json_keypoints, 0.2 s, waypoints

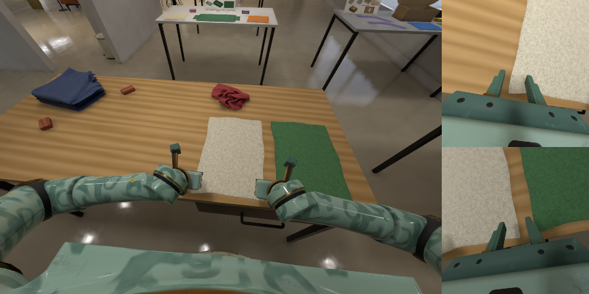R 356 -135 918, 55 -3 -84, -6 -100 0, 42. L 371 132 918, 55 -4 -84, -7 -100 0, 43. Base. Camera 122 6 1422, 60 5 -80, 8 -100 0
{"right": {"points": [290.7, -130.9, 1018.4, 357.9, -104.1, 917.8, 354.4, -165.5, 917.9]}, "left": {"points": [305.7, 136.3, 1017.9, 369.4, 100.7, 917.6, 373.5, 163.4, 917.7]}, "base": [0.0, 0.0, 0.000]}

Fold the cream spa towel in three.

{"right": {"points": [276.9, -117.9, 998.7, 349.9, -90.7, 902.4, 346.5, -152.1, 902.1]}, "left": {"points": [292.1, 125.8, 999.5, 361.2, 88.9, 903.3, 365.3, 151.7, 902.7]}, "base": [0.0, -0.2, 0.000]}
